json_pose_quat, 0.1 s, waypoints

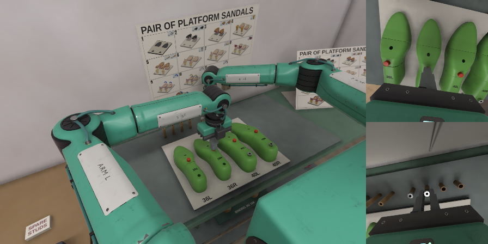R 723 -140 55, 1 0 -100, 0 -100 0, 14. L 487 -12 104, 0 0 -100, 0 -100 0, 0. Base. Camera 84 257 614, 73 -28 -62, -42 -90 -8
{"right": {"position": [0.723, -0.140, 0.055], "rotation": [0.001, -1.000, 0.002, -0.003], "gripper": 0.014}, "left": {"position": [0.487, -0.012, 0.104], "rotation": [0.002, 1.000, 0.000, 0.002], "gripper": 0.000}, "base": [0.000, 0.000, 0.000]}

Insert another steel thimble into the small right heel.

{"right": {"position": [0.713, -0.136, 0.113], "rotation": [0.003, -1.000, 0.001, -0.001], "gripper": 0.000}, "left": {"position": [0.495, -0.001, 0.150], "rotation": [0.001, 1.000, -0.001, 0.000]}}
